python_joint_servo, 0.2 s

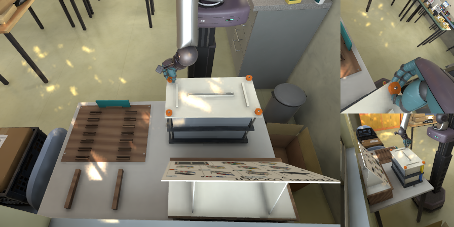R joints 23 51 8 111 138 -54 -12, 336 -180 252, 0 0 -100, -85 -53 1, 17, tips 9 30 123, 23 63 124, 4 61 125, -10 43 55, -22 42 51. Torso joints 923. Base. Camera 999 -123 917, -57 -6 -82, -3 100 -6
arm.servo_j([0.399, 0.896, 0.133, 1.941, 2.400, -0.940, -0.210])
arm.gripper.move(0.017)
arm.move_thumb(0.009, 0.030, 0.123)
arm.move_index(0.023, 0.063, 0.124)
arm.move_middle(0.004, 0.061, 0.125)
arm.move_ring(-0.010, 0.043, 0.055)
arm.move_little(-0.022, 0.042, 0.051)
torso.move(0.923)
base.move(0.000, 0.000, 0.000)

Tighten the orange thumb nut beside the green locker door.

arm.servo_j([0.482, 0.926, 0.162, 1.849, 2.579, -1.024, -0.133])
arm.gripper.move(0.001)
arm.move_thumb(0.017, 0.062, 0.110)
arm.move_index(0.021, 0.050, 0.119)
arm.move_middle(0.005, 0.042, 0.115)
torso.move(0.924)
